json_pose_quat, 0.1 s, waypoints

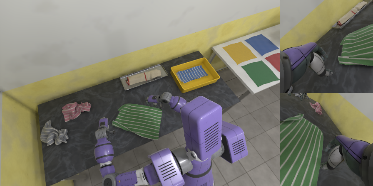R 525 5 95, 0 0 -100, 75 66 0, 47, tips 15 16 125, 21 77 126, 4 77 125, -12 78 122. L 489 414 113, 8 -1 -100, -98 18 -8, 46, tips 15 -16 125, 21 -78 125, 4 -77 125, -13 -78 122. Base. Camera 47 314 1308, 45 -19 -87, -39 -92 0
{"right": {"position": [0.525, 0.005, 0.095], "rotation": [0.000, -0.412, -0.911, -0.002], "gripper": 0.047, "thumb": [0.015, 0.016, 0.125], "index": [0.021, 0.077, 0.126], "middle": [0.004, 0.077, 0.125], "ring": [-0.012, 0.078, 0.122]}, "left": {"position": [0.489, 0.414, 0.113], "rotation": [0.028, -0.640, 0.767, -0.031], "gripper": 0.046, "thumb": [0.015, -0.016, 0.125], "index": [0.021, -0.078, 0.125], "middle": [0.004, -0.077, 0.125], "ring": [-0.013, -0.078, 0.122]}, "base": [0.000, 0.000, 0.000]}

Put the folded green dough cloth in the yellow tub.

{"right": {"position": [0.532, 0.007, 0.093], "rotation": [0.002, -0.394, -0.919, -0.002], "gripper": 0.048, "thumb": [0.015, 0.015, 0.125], "index": [0.021, 0.078, 0.125]}, "left": {"position": [0.489, 0.414, 0.112], "rotation": [0.027, -0.635, 0.772, -0.032], "gripper": 0.047, "thumb": [0.015, -0.016, 0.124]}}
